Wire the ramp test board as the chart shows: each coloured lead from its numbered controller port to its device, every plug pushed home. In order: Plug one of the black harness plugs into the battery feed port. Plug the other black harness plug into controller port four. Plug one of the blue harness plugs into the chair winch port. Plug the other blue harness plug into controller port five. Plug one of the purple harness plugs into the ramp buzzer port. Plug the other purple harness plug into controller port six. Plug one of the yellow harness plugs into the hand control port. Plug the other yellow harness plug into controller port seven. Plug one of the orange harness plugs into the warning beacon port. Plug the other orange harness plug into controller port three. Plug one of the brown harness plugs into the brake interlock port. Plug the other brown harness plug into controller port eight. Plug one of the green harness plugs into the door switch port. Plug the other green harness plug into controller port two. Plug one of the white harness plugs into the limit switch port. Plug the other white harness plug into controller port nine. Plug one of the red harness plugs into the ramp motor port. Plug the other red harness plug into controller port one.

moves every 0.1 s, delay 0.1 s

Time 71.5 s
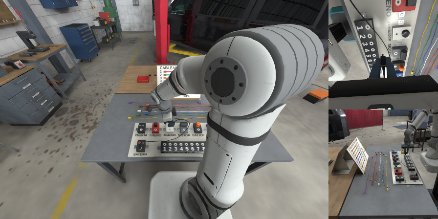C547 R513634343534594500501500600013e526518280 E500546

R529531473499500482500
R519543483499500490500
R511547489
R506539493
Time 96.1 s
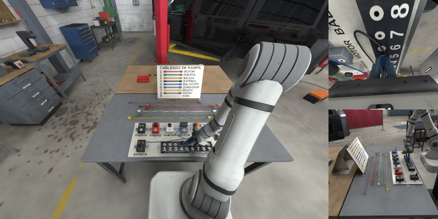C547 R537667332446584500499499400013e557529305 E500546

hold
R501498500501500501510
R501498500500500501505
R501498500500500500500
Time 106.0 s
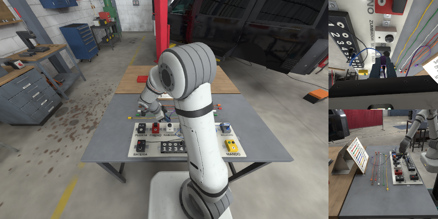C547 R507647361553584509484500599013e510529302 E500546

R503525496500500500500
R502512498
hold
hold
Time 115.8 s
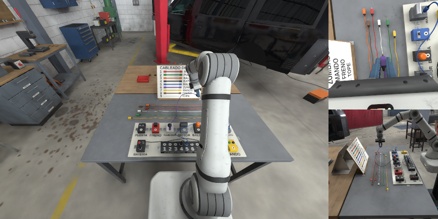C547 R564633408532595500498501400013e540538324 E500546

R485501429499500526500
R485501429499500526500
R484501429499500526500
R484501429500500526500
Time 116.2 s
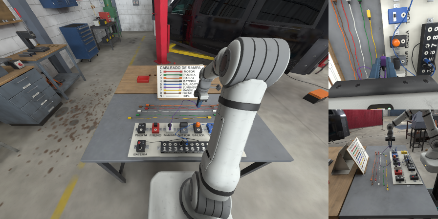C547 R557633380497600500498500400013e544525302 E500546

R484501429500499526500
R484503431499499525500
R485507435499499523500
R487518448499500518500
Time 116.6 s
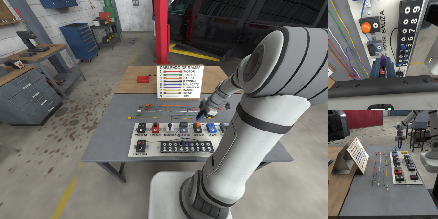C547 R551633352463593501499501400013e546519285 E500546

R490531460499500513500
R494543475499500507500
R497547485
R499538491
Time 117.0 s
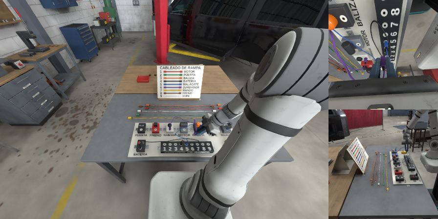C547 R546645334446584501499500400013e551520286 E500546

R499526493
R500512497
hold
R500500500
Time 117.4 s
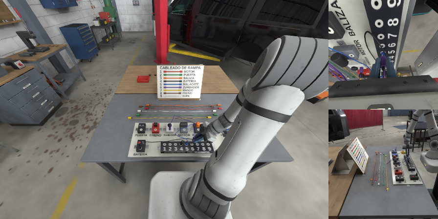C547 R546657331446584500499500400013e557524295 E500546

hold
hold
hold
R500497492500499500500
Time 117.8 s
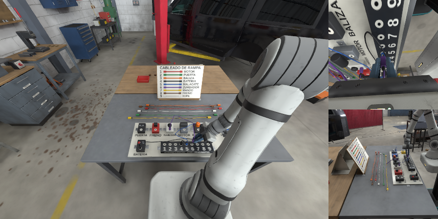C547 R546657331446584500499500400013e557524295 E500546

R500497484
R500503483
R500512488500500501500
R501518496
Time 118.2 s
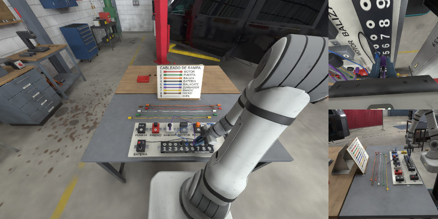C547 R546657326446584500500500400013e556523293 E500546

R501519501
R500512507
R499505513
R500501515
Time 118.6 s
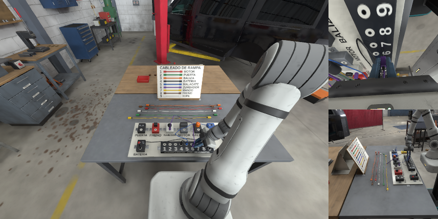C547 R546664327445584500500500400013e561527299 E500546

R500500513
R500501507
R500502503
R500506500
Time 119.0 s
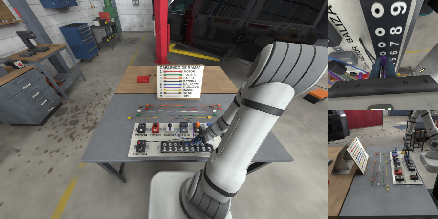C547 R546664332445584500500500400013e561528302 E500546

R500509500
R501510500
R500510500
R500509500
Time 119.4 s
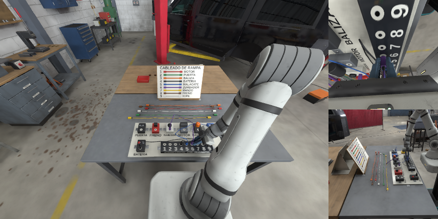C547 R546666332444583500500500400013e563530304 E500546

hold
hold
R500502500
R500499500
R500498500
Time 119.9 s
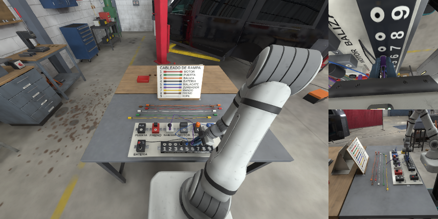C547 R546667332444583500500500400013e563531305 E500546

hold
hold
R500498500500500500510
R500498500500500500505
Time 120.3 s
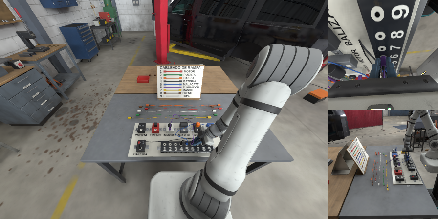C547 R546667332446584500500500400013e562530304 E500546

hold
hold
R502498500
R505494500
